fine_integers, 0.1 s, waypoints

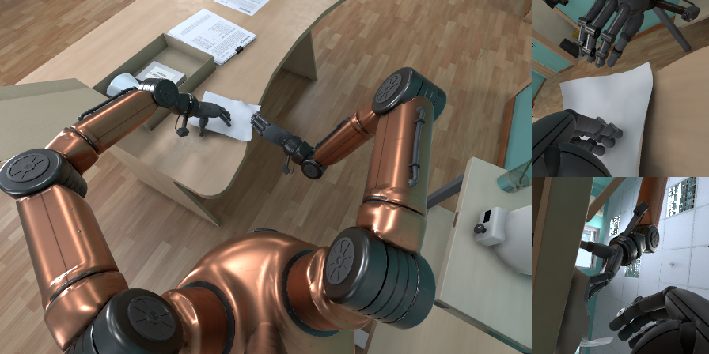R 521 -127 789, 95 20 -26, 3 73 69, 33, tips 13 17 105, 17 62 105, 3 63 105, -10 63 102. L 555 12 763, 1 1 -100, -21 98 1, 80, tips 12 7 104, 17 -85 105, 3 -85 105, -11 -86 102. Camera 40 -16 1402, 43 -12 -90, -26 -97 0
52070,-12739,78864,5439,18071,6927,3331,1282,1656,10466,1734,6224,10537,337,6269,10484,-1032,6323,10219,55525,1191,76277,-3293,31150,156,7977,1246,695,10432,1749,-8537,10537,333,-8547,10527,-1101,-8599,10220

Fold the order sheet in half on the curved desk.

52056,-12787,78909,5443,18074,6924,3382,1293,1642,10466,1734,6244,10540,337,6286,10462,-1035,6269,10214,55479,1202,76143,-3300,31179,284,7884,1252,731,10417,1763,-8616,10527,344,-8335,10615,-1097,-8618,10216
